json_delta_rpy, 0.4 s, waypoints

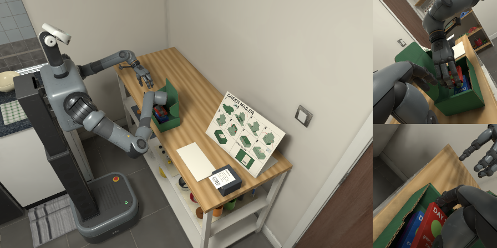R 522 -15 941, 22 2 -98, 1 100 2, 86, tips 16 -2 123, 28 99 124, 6 100 124, -17 94 121. L 514 169 1019, 11 -33 -94, -30 89 -35, 83, tips 17 3 124, 28 -96 124, 6 -96 125, -13 -40 66. Base. Camera 48 -1223 2113, 34 62 -71, 87 -48 0

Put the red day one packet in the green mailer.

{"right": {"position": {"x": 6.2, "y": 1.7, "z": -34.7}, "rotation": {"roll": 0.1, "pitch": -0.2, "yaw": -0.1}, "grip": 0.74, "thumb": {"thumb_x": 0.5, "thumb_y": 4.0, "thumb_z": 0.5}, "index": {"index_x": 0.0, "index_y": -2.5, "index_z": 0.5}, "middle": {"middle_x": 0.0, "middle_y": -2.1, "middle_z": 0.1}, "ring": {"ring_x": 0.0, "ring_y": -0.4, "ring_z": 0.1}}, "left": {"position": {"x": 0.0, "y": -0.4, "z": 0.1}, "thumb": {"thumb_x": 0.1, "thumb_y": 0.0, "thumb_z": 0.0}, "index": {"index_x": 0.5, "index_y": -0.4, "index_z": -0.1}, "middle": {"middle_x": 0.0, "middle_y": -0.5, "middle_z": 0.0}, "ring": {"ring_x": -0.1, "ring_y": 0.0, "ring_z": 0.1}}}
